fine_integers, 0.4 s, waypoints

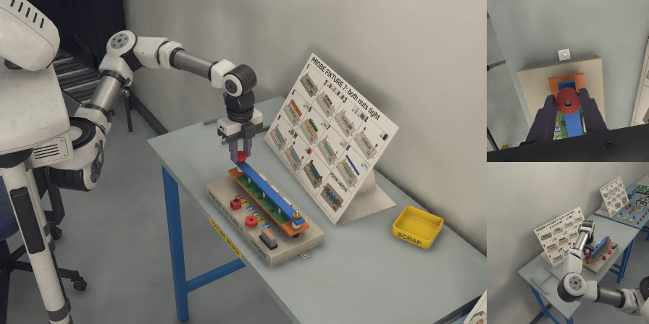R 660 -42 119, 1 0 -100, 97 23 0, 31. Base. Camera 178 -1259 1097, 30 74 -61, 93 -37 0
65969,-4194,11863,19399,24645,25,3052,0,0,0

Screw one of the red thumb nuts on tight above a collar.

65943,-4230,11817,28666,12735,-16,47,-1,-1,0
